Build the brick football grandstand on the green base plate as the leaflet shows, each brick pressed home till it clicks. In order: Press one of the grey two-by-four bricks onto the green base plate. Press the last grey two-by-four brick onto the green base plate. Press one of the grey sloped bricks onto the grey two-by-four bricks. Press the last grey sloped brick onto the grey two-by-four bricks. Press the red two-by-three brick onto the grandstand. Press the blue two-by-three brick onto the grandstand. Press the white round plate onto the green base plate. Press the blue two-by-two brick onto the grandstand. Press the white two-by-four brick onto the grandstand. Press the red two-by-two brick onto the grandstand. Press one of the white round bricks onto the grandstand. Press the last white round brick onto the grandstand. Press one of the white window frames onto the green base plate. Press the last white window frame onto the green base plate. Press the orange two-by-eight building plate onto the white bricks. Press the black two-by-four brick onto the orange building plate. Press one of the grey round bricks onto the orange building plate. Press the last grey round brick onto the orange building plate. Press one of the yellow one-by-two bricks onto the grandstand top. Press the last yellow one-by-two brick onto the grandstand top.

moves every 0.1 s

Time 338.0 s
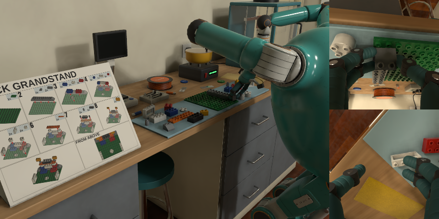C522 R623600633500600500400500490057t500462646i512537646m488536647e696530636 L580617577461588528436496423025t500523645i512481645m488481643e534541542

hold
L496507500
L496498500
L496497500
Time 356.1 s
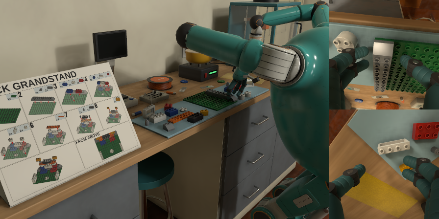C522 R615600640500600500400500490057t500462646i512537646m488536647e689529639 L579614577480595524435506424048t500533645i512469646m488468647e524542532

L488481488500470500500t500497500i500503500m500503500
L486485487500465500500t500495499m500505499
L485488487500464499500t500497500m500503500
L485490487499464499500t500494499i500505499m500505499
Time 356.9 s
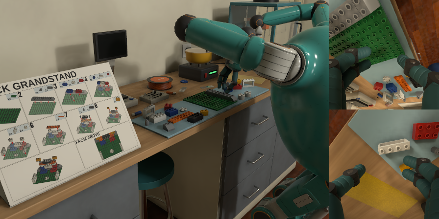C522 R615600640500600500400500490057t500462646i512537646m488536647e689528639 L566604564470595495532505405040t500529646i512472646m488472646e522535527

L484495486500464499500e491496485
L484495487499464499500
L484496487499464500500
L484496486500464500500
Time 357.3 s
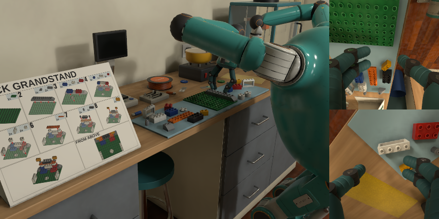C522 R615600640500600500400500490057t500462646i512537646m488536647e689529639 L560602558478595479576504435041t500530646i512471647m488471646e518534521

L484496486500464499500
L484497486500464499500
L484497485500464500500e489497473
L483497485500464500500e490496471
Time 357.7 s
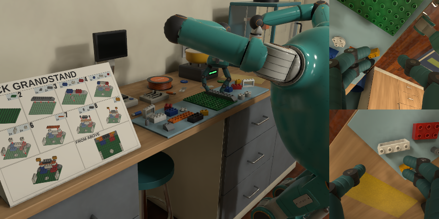C522 R615600640500600500400500490057t500462646i512537646m488536647e689529639 L553600551492595471599503484041t500530645i512471647m488471646e513534510

L483497486500464499500e490497468
L484498485500464499500
L484499485500464499500
L484498485500464499500
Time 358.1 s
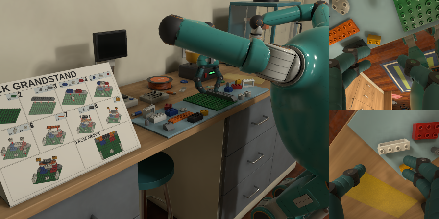C522 R615600640500600500400499490057t500462646i512537646m488536647e689529639 L546599545509595471593502538041t500530645i512471647m488471646e509533495

L484498485500464500500
L484499484500464500500e498497461
L484500484500465499500e500497460
L484499485500465499500
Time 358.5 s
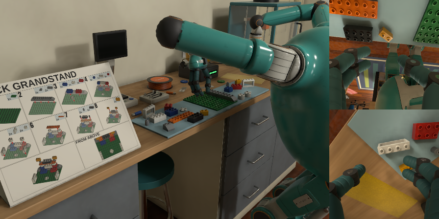C522 R615600640499600500400499490057t500462646i512537646m488536647e689529639 L540598538523595480560502580041t500530645i512471647m488471646e508533478

L484500484500464500500
L484500484500464500500
L485500484501465500500
L485500484501464500500
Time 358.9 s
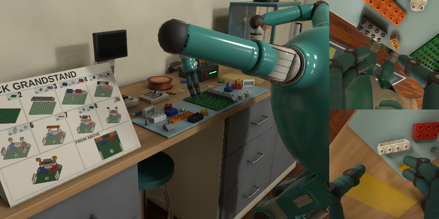C522 R615600640500600500400500490057t500462646i512537646m488536647e689529639 L533598532530595495510501599041t500530645i512471647m488471646e511533461

L485500484500464500500
L485500484500464500500
L485501484500464500500
L485502485500464500500
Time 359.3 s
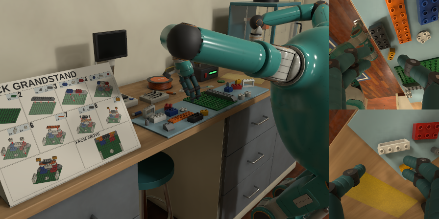C522 R615600640500600500400499490057t500462646i512537646m488536647e689529639 L527599525528595512457501590041t500530645i512471647m488471646e517534444

L486502485500464500500
L486502484500464500500
L486502484500464500500
L486503485500464500500
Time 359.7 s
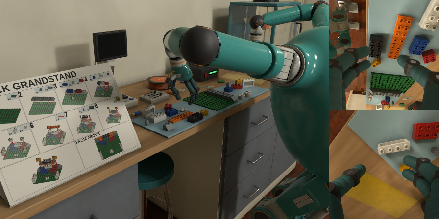C522 R615600640500600500400499490057t500462646i512537646m488536647e689529639 L520599519518595524417501555041t500530645i512471647m488471646e525535432

L485504485500464500500e518504478
L486504485500464500500e517505480
L486504486500464500500
L486506486500464500500
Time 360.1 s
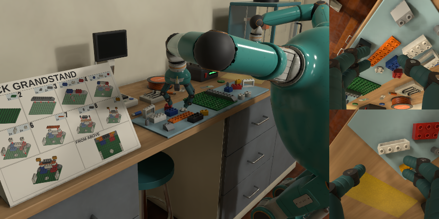C522 R615600640499600500400499490057t500462646i512537646m488536647e689529639 L514601512502595530400501504041t500530645i512471647m488471646e533536424

L486508485500464500500
L486510486500464500500
L487512487500466500500
L490514490500474500500e501501499
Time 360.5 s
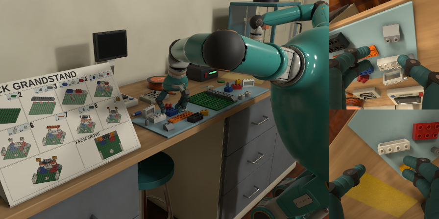C522 R615600640500600500400500490057t500462646i512537646m488536647e689529639 L508605506487595527411501453041t500530645i512471647m488471646e537535420

L494514493500483500500e499503500
L497509497500492500500
hold
hold
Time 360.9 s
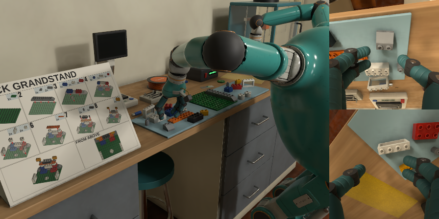C522 R615600640500600500400500490057t500462646i512537646m488536647e689529639 L506609504483596524420501440041t500530645i512471647m488471646e536535420

hold
hold
L499497501498509499500
L499493500496519499500
L499493500495527498500
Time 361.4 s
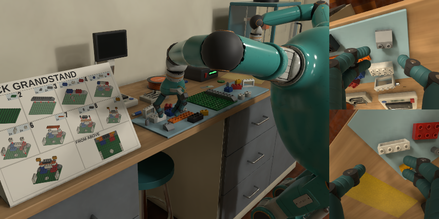C522 R615600640500600500400500490057t500462646i512537646m488536647e689529639 L506608504489597523410500456041t500530645i512471647m488471646e536535421

L499495500494532498500
L499497501493534499500
L500498501493534499500
L500498500493534500500
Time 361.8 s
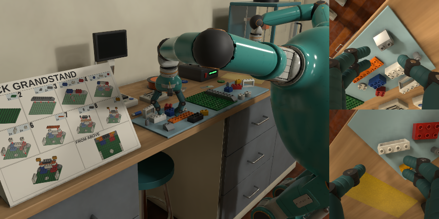C522 R615600640500600500400500490057t500462646i512537646m488536647e689529639 L506606504501599516400501505041t500530645i512471647m488471646e531535425

L499498500493535501500
L500498501493535502500
L500499501494534503500
L500500500494534504500
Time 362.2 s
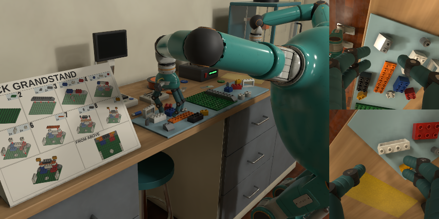C522 R615600640500600500400500490057t500462646i512537646m488536647e689529639 L506606504504600505415501553041t500530645i512471647m488471646e526535430

L500499500494534505500
L501499500495535505500
L500500500496534506500
L500500500497534506500
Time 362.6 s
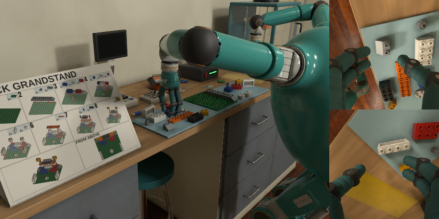C522 R615600640500600500400500490057t500462646i512537646m488536647e689529639 L506605504497600498453500588041t500530645i512471647m488471646e524535433

L501501500497534506500
L501501500498534507500
L501501500499534507500
L501501499500534507500
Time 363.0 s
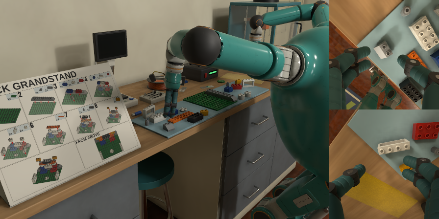C522 R615600640500600500400500490057t500462646i512537646m488536647e689529639 L506606504486599500503500600041t500530645i512471647m488471646e525534432

L501501499501535507500e510503487
L500502499502535507500
L500502500503535506500
L501504498503534506500
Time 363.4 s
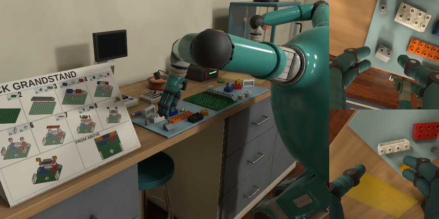C522 R615600640500600500400500490057t500462646i512537646m488536647e689528639 L506607504480597512552500585041t500530645i512471647m488471646e530535426

L500504498503533505500
L500506499503528504500
L500507499503521503500
L500504499502511502500
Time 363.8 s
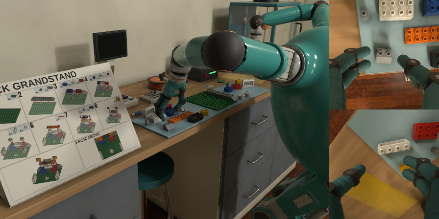C522 R615600640500600500400500490057t500462646i512537646m488536647e689528639 L506609504481595524579500561041t500530645i512471647m488471646e536535420

hold
L500500500500501500500
hold
hold
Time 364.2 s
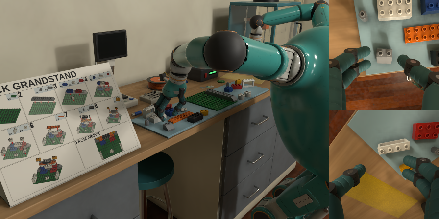C522 R615600640500600500400500490057t500462646i512537646m488536647e689528639 L506609504481595524580501559041t500530645i512471647m488471646e537535420

L499494501500492500500
L499489501500484500500
L499489502500475500500
L499491502500469499500
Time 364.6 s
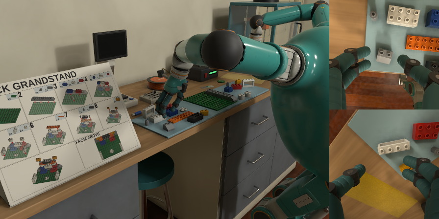C522 R615600640500600500400500490057t500462646i512537646m488536647e689528639 L506605504476595518561500579041t500530645i512471647m488471646e536535421

L498494503500466499500
L497496503500465500500
L497498503500465500500
L497498503500465500500
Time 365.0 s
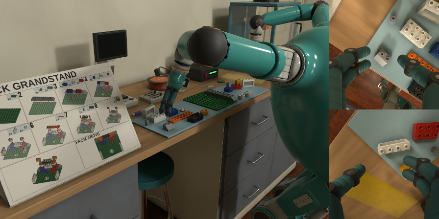C522 R615600640500600500400500490057t500462646i512537646m488536647e689528639 L504604505470595504514501599041t500530645i512471647m488471646e528534428

L498499503500465500500
L498500503500465500500
L497500502500464500500
L497500502501465500500
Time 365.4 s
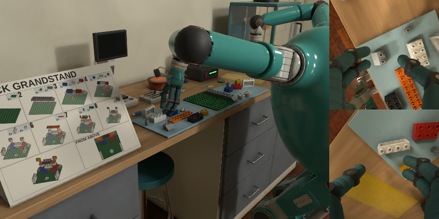C522 R615600640500600500400500490057t500462646i512537646m488536647e689528639 L503603505472595488462501593041t500530645i512471647m488471646e520535438

L497500503501465500500
L497501503500465500500e489499521
L497501503500465499500
L496501503500465500500
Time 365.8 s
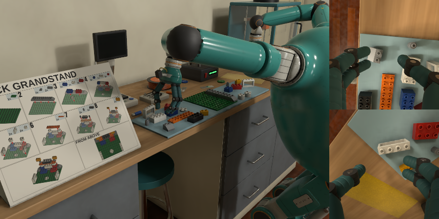C522 R615600640500600500400500490057t500462646i512537646m488536647e689529639 L502604506482595476421501561041t500530645i512471647m488471646e516535446

L496502502500465500500
L497503502500465500500
L497503502500466500500
L496503502500466500500
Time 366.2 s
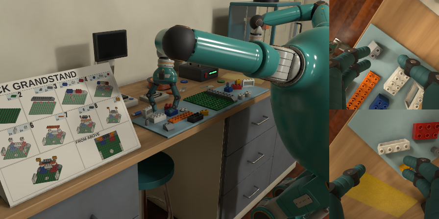C522 R615600640500600500400500490057t500462646i512537646m488536647e689529639 L501605507496595470401500514041t500530645i512471647m488471646e513536451

L496503501500466500500
L496504501500465500500e499498503
L497505501500465500500
L497505502501467500500
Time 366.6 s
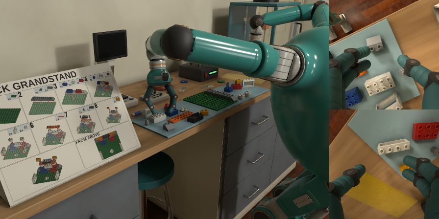C522 R615600640500600500400500490057t500462646i512537646m488536647e689529639 L500607508512595471407500463041t500530645i512471647m488471646e512536454

L497507501500472499500
L497508501500479500500
L499506501500489500500
hold
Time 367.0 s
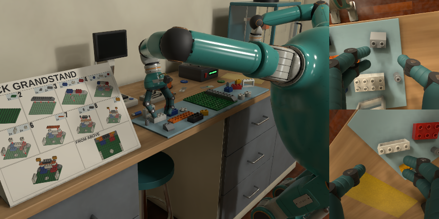C522 R615600640500600500400500490057t500462646i512537646m488536647e689529639 L499609508519595475420500440041t500530645i512471647m488471646e512537454

hold
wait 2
L505501497
L510503495500499501500
L511504495
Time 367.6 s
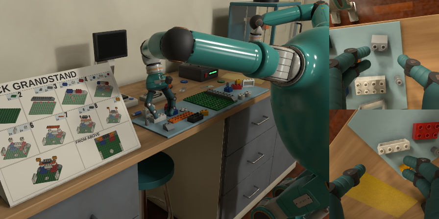C522 R615600640500600500400500490057t500462646i512537646m488536647e689529639 L501610507518595475420500440041t500530645i512471647m488471646e512537452

L510505496501499500500
L506508498
L502512499
L500515500
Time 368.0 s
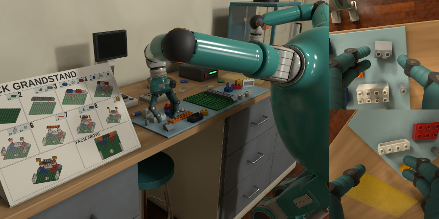C522 R615600640500600500400500490057t500462646i512537646m488536647e689529639 L504613506518595476420500439041t500530645i512471647m488471646e513538451

L500515500t500496500i500505500m500504500
L500512501t500495500m500505500
L500508500t500495500i500505500
Lt500495500i500505500m500505500
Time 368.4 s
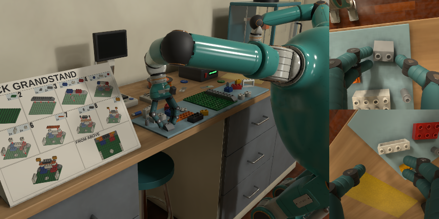C522 R615600640500600500400500490057t500462646i512537646m488536647e689529639 L504619506519595476420500439033t500525645i512476647m488475646e512539452

L500501500t500495500i500505500m500505500
Lt500495500i500506500
Lt500501500i500500499m500505500
Li500500499m500504500
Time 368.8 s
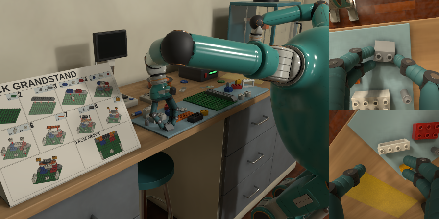C522 R615600640500600500400500490057t500462646i512537646m488536647e689529639 L504619506518595476420500439027t500523646i512478647m488480646e512539452

Lt500501499m500505500
Lm500505500
Lt500499500m500505500
Lt500502500i500497500m500490500
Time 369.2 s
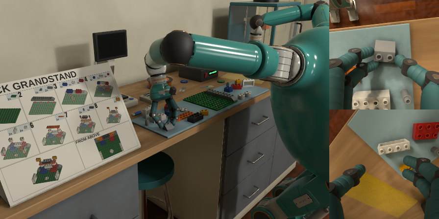C522 R615600640500600500400500490057t500462646i512537646m488536647e689529639 L504619506518595476420500439026t500524645i512477647m488486646e512539452

Lt500503500m500488500
Li500497500
hold
Lt500503500i500497500m500495500
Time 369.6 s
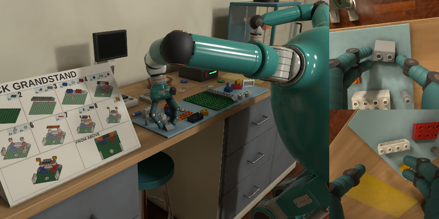C522 R615600640500600500400500490057t500462646i512537646m488536647e689529639 L504619506518595476420500439036t500527645i512474647m488475647e512539452

hold
hold
Lm500499500
hold
hold
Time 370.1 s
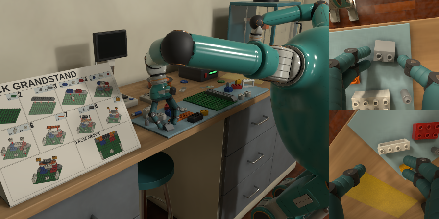C522 R615600640500600500400500490057t500462646i512537646m488536647e689529639 L504619506518595476420500439041t500530645i512472647m488471647e512539452

L500493500
L500487500
L500484500
L500485500
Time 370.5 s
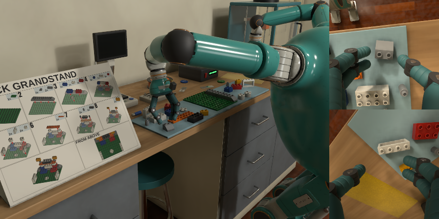C522 R615600640500600500400500490057t500462646i512537646m488536647e689529639 L504614506518595477421500439041t500530645i512472647m488471647e513538451

L500485500
L500486500
L500491500
hold
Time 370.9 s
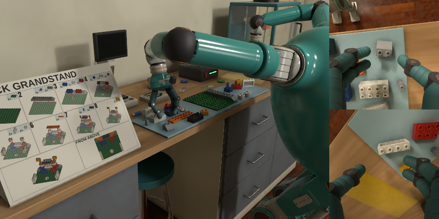C522 R615600640500600500400500490057t500462646i512537646m488536647e689529639 L504609506518595476420500439041t500530645i512472647m488471647e513537450

hold
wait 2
L500507500499502500500
L500514500499503500500
L500519500
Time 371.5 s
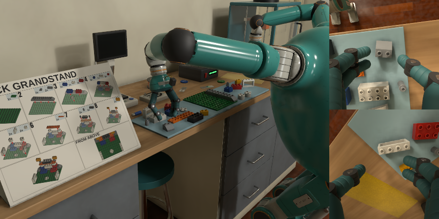C522 R615600640500600500400500490057t500462646i512537646m488536647e689529639 L504612506518595475419500441041t500530645i512472647m488471647e513538451

L500520500t500496500i500504500m500504500
L500516500t500495500i500505500m500505500
L500511500t500495500i500505500m500505500
Lt500495500i500505500m500505500
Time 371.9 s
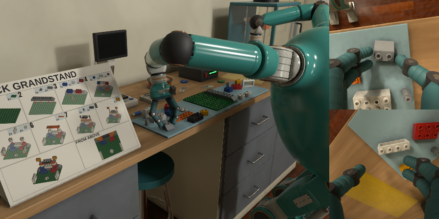C522 R615600640500600500400500490057t500462646i512537646m488536647e689529639 L504619506518595475419500441033t500525645i512476647m488475647e512540452

Lt500495500i500505500m500505500
Lt500495500i500505500m500505500
L500500500t500501500i500500499m500505500
Lm500505500
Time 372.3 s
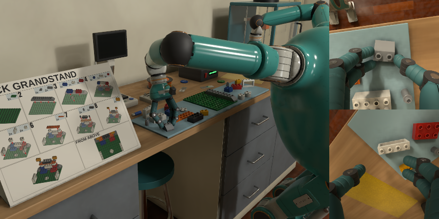C522 R615600640500600500400500490057t500462646i512537646m488536647e689529639 L504619506518595475419500441027t500523646i512477647m488481647e512540452

Li500500499m500505500
Lm500505500
Li500499500m500505500
Lt500502500i500498500m500490500
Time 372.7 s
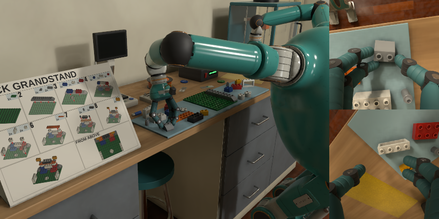C522 R615600640500600500400500490057t500462646i512537646m488536647e689529639 L504619506518595475419500442026t500524646i512477646m488486647e512540452

Lt500503500i500497500m500487500
Lm500488500
hold
Lt500503500i500497500m500495500
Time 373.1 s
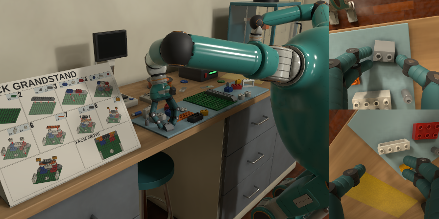C522 R615600640500600500400500490057t500462646i512537646m488536647e689529639 L504619506518595475419500442036t500527646i512474646m488474647e512540452

Lm500497500
hold
hold
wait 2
L500494500
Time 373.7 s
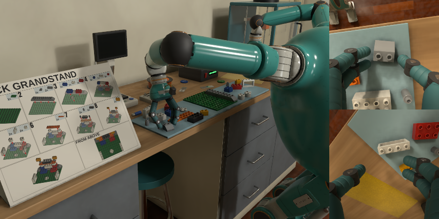C522 R615600640500600500400500490057t500462646i512537646m488536647e689529639 L504619506518595475419500441041t500530646i512472646m488472647e512540452

L500487500
L500484500e503492497
L500484500
L500484500
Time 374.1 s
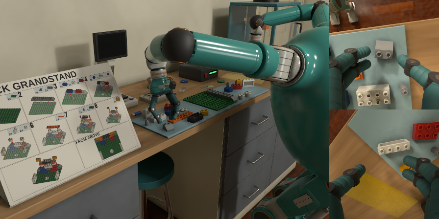C522 R615600640500600500400500490057t500462646i512537646m488536647e689529639 L504613506518595475419500442041t500530646i512472646m488472647e513538451

L500486500
L500491500
hold
L500500500
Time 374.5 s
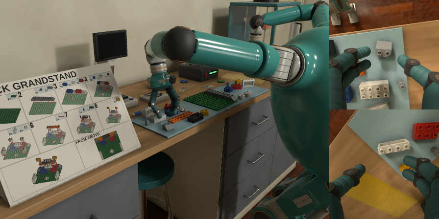C522 R615600640500600500400500490057t500462646i512537646m488536647e689529639 L504609506518595475419500441041t500530646i512472646m488472647e513537450

hold
hold
L501497500500509500500
L501494500500519500500
L501493500500528501500
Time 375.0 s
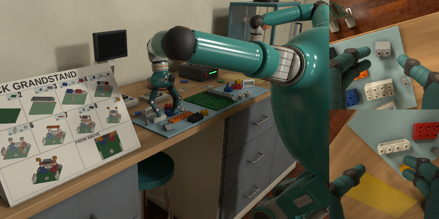C522 R615600640500600500400500490057t500462646i512537646m488536647e689529639 L504607506513595472409500458041t500530646i512472646m488472647e513537451

L501495499500533501500
L502497499499534500500
L502498499499534500500
L502498499500535500500
